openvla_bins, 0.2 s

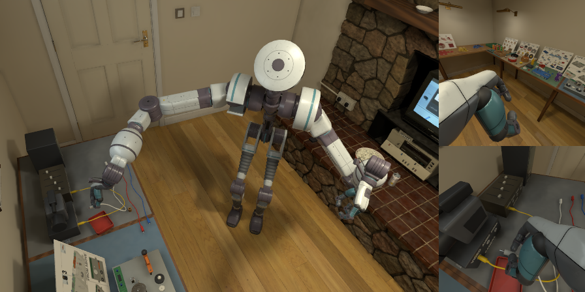R -638 310 1601, -23 96 16, -57 -26 78, 0, tips 25 42 133, 27 69 136, 9 55 79. L 521 284 1372, -63 56 53, 2 -68 73, 14, tips 24 -34 133, 26 -83 135, 8 -54 93. Base. Camera 2218, 7 -73 -68

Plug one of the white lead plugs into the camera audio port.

125 136 138 122 142 137 1 128 128 128 128 128 128 128 128 128 128 128 128 128 128 128 30 128 128 128 128 128 128 128 128 128 128 128 128
